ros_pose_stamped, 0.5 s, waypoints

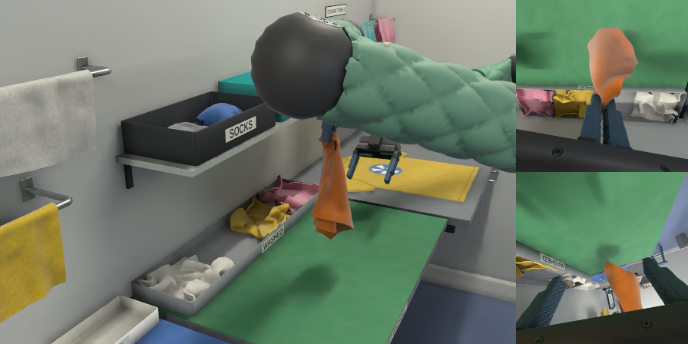R 607 -205 163, 3 75 -66, -99 11 8, 100. L 616 87 356, 16 -11 -98, 26 96 -7, 5. Base. Camera 206 1148 684, 46 -82 -34, -88 -48 -1
right_pose: {position: {x: 0.6066, y: -0.2049, z: 0.1627}, orientation: {x: -0.594, y: 0.690, z: 0.303, w: 0.283}}
right_gripper: {position: 0.0996}
left_pose: {position: {x: 0.6156, y: 0.0874, z: 0.3556}, orientation: {x: 0.130, y: 0.987, z: -0.047, w: 0.086}}
left_gripper: {position: 0.0051}
base: {forward: 0.0000, left: 0.0000, turn_left: 0.000}

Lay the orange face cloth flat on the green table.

right_pose: {position: {x: 0.6045, y: -0.1969, z: 0.1587}, orientation: {x: -0.596, y: 0.664, z: 0.328, w: 0.311}}
left_pose: {position: {x: 0.6129, y: 0.0882, z: 0.3556}, orientation: {x: 0.280, y: 0.945, z: -0.102, w: 0.134}}
left_gripper: {position: 0.0044}
base: {forward: 0.0000, left: -0.0001, turn_left: -0.001}
